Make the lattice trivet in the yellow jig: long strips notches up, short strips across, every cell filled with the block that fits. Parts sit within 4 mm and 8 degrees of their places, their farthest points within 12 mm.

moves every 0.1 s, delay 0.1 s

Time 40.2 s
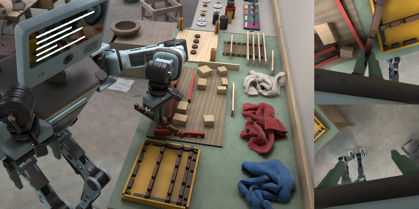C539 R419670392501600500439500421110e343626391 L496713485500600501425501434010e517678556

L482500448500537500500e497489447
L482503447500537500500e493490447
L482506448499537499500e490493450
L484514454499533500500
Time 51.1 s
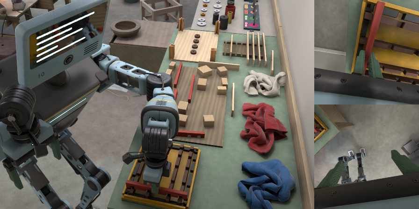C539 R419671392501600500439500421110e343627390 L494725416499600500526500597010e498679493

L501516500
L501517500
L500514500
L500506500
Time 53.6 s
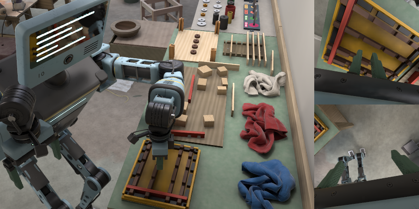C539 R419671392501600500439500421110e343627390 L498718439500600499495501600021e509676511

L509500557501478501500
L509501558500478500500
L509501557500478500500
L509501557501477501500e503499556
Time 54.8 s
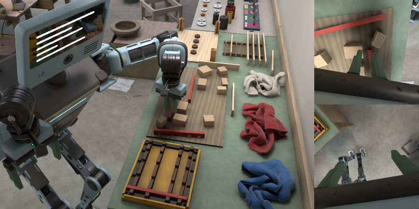C539 R419671392501600500439500421110e343627390 L510718514500600500412500547021e506682589

L508507552500480500500
L508510547500482501500
L506512532501487501500
L504513518501493500500
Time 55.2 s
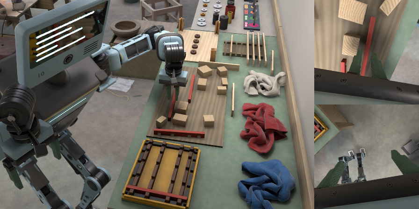C539 R419670392501600500439500421110e343627390 L513721532500600499403500524021e495684604

L501509507
L500503502500499500500
hold
hold
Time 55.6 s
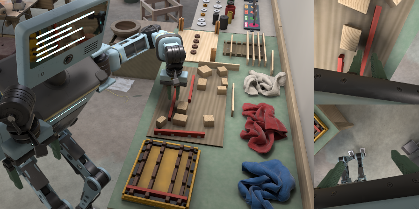C539 R419670392501600500439500421110e343627390 L513724535500600500402500519021e491685607

L500507500
L499514500
L499517500
L499516500
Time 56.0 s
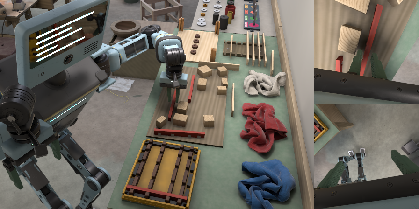C539 R419671392501600500439500421110e343627390 L513728535500600500402500519021e491685608

L500512500
L500507500500500500479
L500503499
L500502500
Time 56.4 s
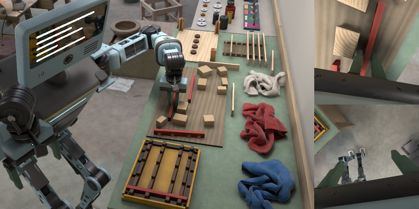C539 R419670392501600500439500421110e343627390 L513732535500600500402500519013e490686608

hold
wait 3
L500496500
L500489500
L500478500
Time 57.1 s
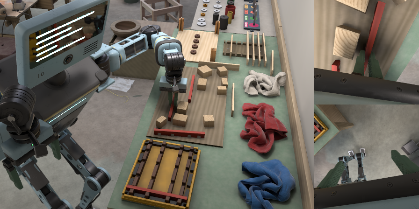C539 R419671392501600500439500421110e343627390 L513732535500600500402500520010e490686608

L499470498500499500500
L497467485500494500500
Re501500500 L496469470500488500500e526490472
L494477458500484500500e532487462
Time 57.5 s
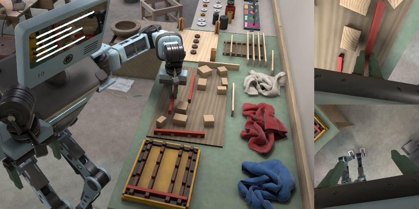C539 R419670392501600500439500421110e343627390 L513720533500600500401500516010e494685605

L493487452500481500500e530487458
L493495449500479501500
L493497447500478500500
L493499448499479500500
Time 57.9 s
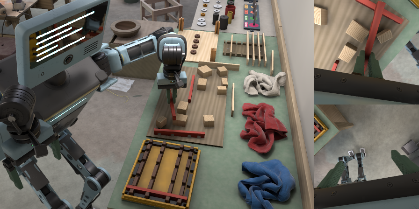C539 R419671392501600500439500421110e343627390 L510713513500600501401500489010e507679587

L492500448499479500500
L492500448499479500500e514491450
Re500499500 L493500448499479500500e510489450
L493500449499479500500e506490451
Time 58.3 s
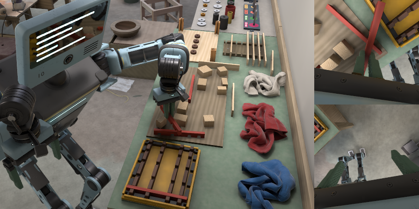C539 R419670392501600500439500421110e343627390 L506713491500600501409500458010e515676565

L493500449500478500500e503491451
L493499448499478500500
L493499448499479500500
L492500449499479500500
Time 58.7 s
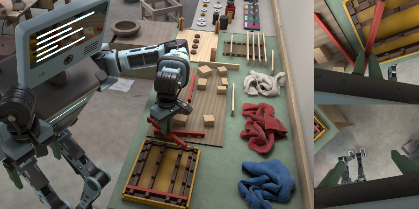C539 R419671392501600500439500421110e343627390 L503713468500600500427500431010e517671543

L492501449500479500500
L493502448500479500500
L493505449499480500500e484497453
L494510454499482500500e484501460
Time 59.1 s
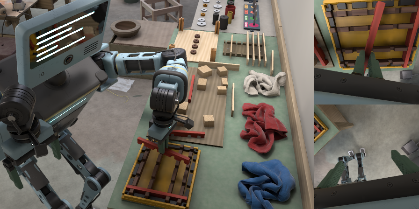C539 R419670392501600500439500421110e343627391 L500714446500600501452501412010e512670521

L495514461499484500500e485504465
L497517475499489500500
L499515488500495500500
L500509496500498500500
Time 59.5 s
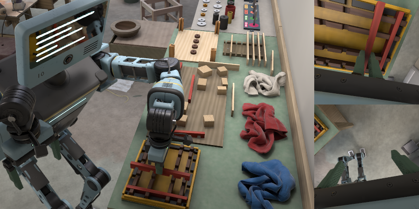C539 R419671391501600500439500421110e343627390 L498720429500600500474500403010e506672505

L500503499
hold
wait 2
L501501501
L501503501500501500500
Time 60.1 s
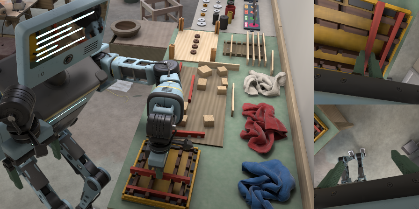C539 R419670392501600500439500421110e343627390 L498722428500600500475500403010e506673505

L501506501
L501508500
L500510500
L500511500
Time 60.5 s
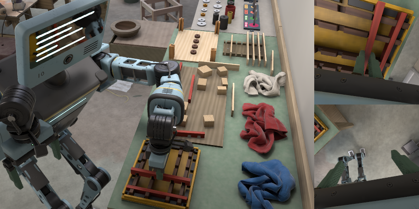C539 R419670392501600500439500421110e343627390 L498724429500600500474500403010e506674505

L500513500
L500516500
L500518500
L501516500
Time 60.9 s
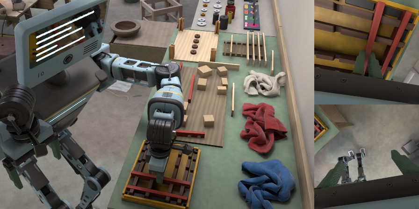C539 R419670392501600500439500421110e343627390 L498729429500600500474500403010e507677505

L500506500
L500501500
L500500500
hold
